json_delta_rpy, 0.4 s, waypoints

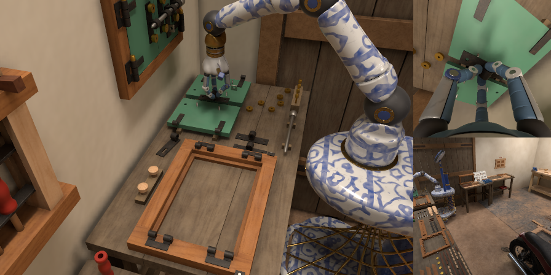R 570 -120 898, -1 0 -100, 100 -4 -1, 9, tips 0 -8 145, 14 7 147, -13 7 147. Base. Camera 275 882 1557, 24 -73 -64, -95 -30 -1

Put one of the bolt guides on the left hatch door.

{"arm": {"position": {"x": 19.1, "y": -0.1, "z": -17.4}, "rotation": {"roll": -0.3, "pitch": -0.4, "yaw": 2.0}, "grip": 0.00, "thumb": {"thumb_x": 0.0, "thumb_y": 8.8, "thumb_z": -4.9}, "index": {"index_x": -15.9, "index_y": -7.7, "index_z": -9.0}, "middle": {"middle_x": 14.1, "middle_y": -6.9, "middle_z": -7.9}}}
